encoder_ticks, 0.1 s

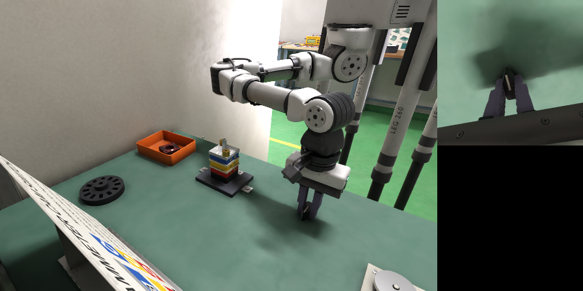R joints 24 85 -90 119 -94 93 -109, 588 244 15, 0 -1 -100, 39 -92 1, 15. Torso joints 626. Base. Camera 945 510 390, -41 -78 -47, -88 48 -1
2325,3019,1023,3401,978,3101,812,15,626,0,0,2048

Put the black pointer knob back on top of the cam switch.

2325,3024,1030,3402,986,3105,813,0,626,0,0,2048
